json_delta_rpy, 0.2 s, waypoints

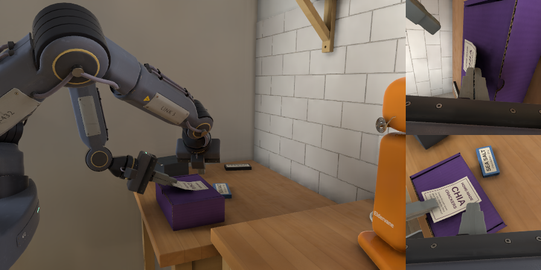R 614 2 149, 26 62 -74, 92 -38 0, 0. L 541 65 99, 91 4 -42, -42 -2 -91, 0. Base. Camera 376 -783 403, 29 94 -19, 95 -30 -1

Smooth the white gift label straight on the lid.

{"right": {"position": {"x": 5.6, "y": 37.1, "z": -21.9}, "rotation": {"roll": -0.1, "pitch": -0.1, "yaw": 0.0}}, "left": {"position": {"x": 0.0, "y": 0.2, "z": 0.0}}, "base": {"forward": -0.1, "left": -0.1, "turn_left": 0.0}}
